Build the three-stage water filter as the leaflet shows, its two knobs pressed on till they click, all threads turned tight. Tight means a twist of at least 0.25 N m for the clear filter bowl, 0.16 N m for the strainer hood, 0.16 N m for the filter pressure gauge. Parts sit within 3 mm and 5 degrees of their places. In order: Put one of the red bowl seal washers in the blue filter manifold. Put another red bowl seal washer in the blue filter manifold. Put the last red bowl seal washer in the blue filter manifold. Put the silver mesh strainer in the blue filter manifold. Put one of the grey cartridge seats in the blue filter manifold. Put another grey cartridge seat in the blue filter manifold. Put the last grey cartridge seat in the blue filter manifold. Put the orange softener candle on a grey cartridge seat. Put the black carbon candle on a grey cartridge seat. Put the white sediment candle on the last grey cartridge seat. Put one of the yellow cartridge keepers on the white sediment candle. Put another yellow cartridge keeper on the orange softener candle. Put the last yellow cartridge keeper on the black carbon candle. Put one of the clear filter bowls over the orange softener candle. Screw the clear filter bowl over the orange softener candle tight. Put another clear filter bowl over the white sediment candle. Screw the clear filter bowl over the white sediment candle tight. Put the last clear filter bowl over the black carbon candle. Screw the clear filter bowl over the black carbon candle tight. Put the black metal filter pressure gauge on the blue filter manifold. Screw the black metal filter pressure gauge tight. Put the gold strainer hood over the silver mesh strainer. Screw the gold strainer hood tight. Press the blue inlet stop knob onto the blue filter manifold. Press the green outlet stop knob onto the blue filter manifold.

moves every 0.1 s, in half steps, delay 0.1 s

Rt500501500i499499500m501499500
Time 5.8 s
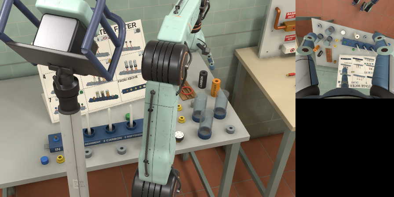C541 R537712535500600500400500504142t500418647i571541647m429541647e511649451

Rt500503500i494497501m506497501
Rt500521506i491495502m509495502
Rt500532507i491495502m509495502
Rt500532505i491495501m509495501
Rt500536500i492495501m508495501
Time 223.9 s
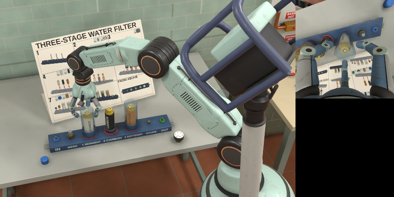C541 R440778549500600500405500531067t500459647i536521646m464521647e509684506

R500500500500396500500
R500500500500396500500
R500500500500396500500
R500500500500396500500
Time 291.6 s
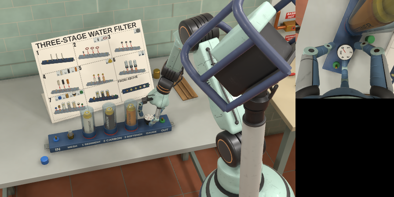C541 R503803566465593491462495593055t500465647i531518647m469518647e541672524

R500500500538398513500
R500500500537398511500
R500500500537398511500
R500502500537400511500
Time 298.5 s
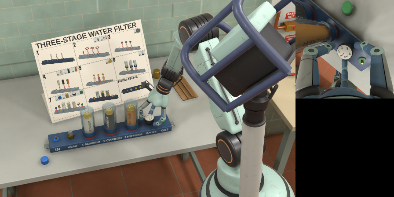C541 R503803566464593491580536549055t500465647i531518647m469518646e541673524

R500500500537398511500
R500500500538400513500
R500500500538400513500
R500500500537398511500
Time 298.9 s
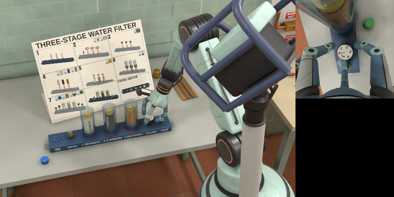C541 R503803566464593491518517597055t500465647i531518647m469517646e541673524

R500502500537400511500
R500500500537400511500
R500500500537398511500
R500500500537398511500
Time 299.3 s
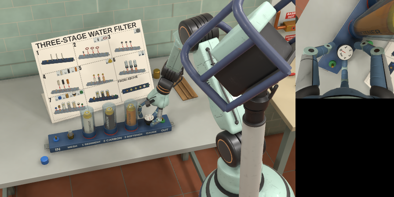C541 R503803566465593491445487583055t500465647i531518647m469518646e541673524

R500500500538398513500
R500500500538400513500
R500500500537400511500
R500502500537400511500
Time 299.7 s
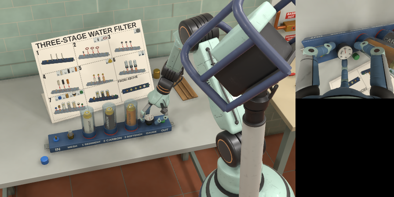C541 R503803566464593491407466516055t500465647i531518647m469518646e541673524

R500502500537398511500
R500502500537400511500
R500502500540398512500
R500502500535406511500
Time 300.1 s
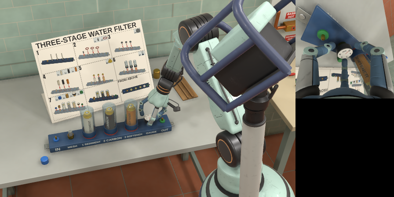C541 R503803566464593491429467438055t500465647i531518647m469518646e541673525

R500502500521442506500
R500502500507480502500
R500500500
hold
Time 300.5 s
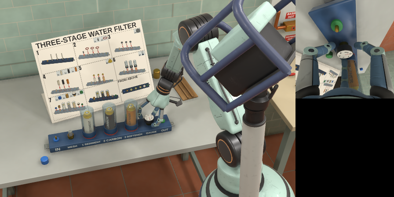C541 R503804566464593490457475414055t500465647i531518647m469518646e541673525

Rt500505500i496498500m504498500
R500500500501500497500
R500500500503502495500t500505500i496498500
R498500501502502493500t500505500i496498500m504498500
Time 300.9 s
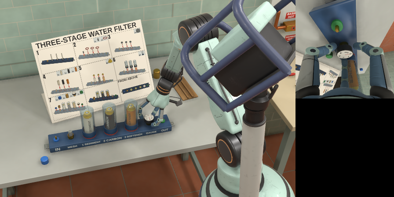C541 R503804566466594491456476414047t500469647i528516647m472516646e540673524

R498500501500502494500t500505500i496497500m504498500
R498500501500506494500t500500499i496497500m504498500
R499500498496518493500t500499499i496497500m504498500
R499500498485552492500t500504499i497498499m502499499
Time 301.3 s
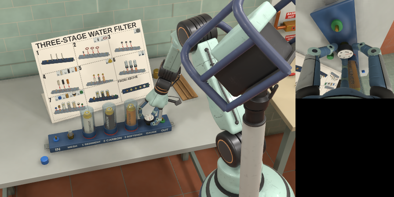C541 R503804566470595492449477417042t500470646i525513647m475515647e539673523

R500500500476584491500t500509498i493498497m506496498
R500502500472598491500t500512497i489496495m509493496
R500502500470602491500i488495495m509492496
R500502500468604492500
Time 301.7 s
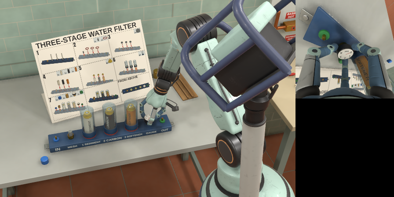C541 R503804566471595493408470475039t500472646i524513646m477515646e539673523

R500502500468604492500
R499502498468604492500m507492497
R499502498468604492500
R500500500468604492500
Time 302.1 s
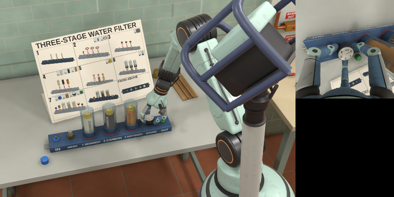C541 R503804566471595493419479554039t500473646i525513647m477514645e539673523

R500500500468602492500
R500500500467604490500
R500502500468604492500i487496495
R499502498468604492500
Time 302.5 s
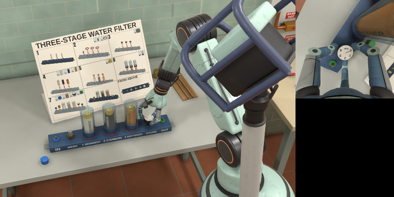C541 R503804566471596493481501598039t500473647i525512647m477514644e539673523

R499502498468602492500
R498502501468602492500i486498495m506492498
R498504501468604492500
R499504498468604492500
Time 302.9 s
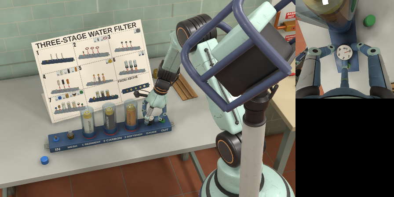C541 R503804566472596493555522581039t500472647i523512645m475513645e539673523

R499502498468606492500i490498497m509493497
R501502497468604492500
R501502497468602494500
R499502498468602494500
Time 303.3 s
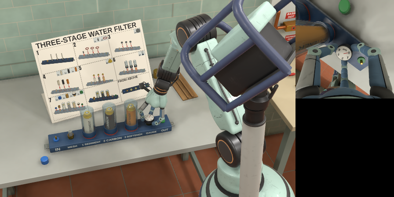C541 R503804566471595493595530511039t500472647i522513644m475513646e539673523

R499502498468604492500
R499504498468604492500
R499504496468604492500
R499504496468602492500i492497499m511494496
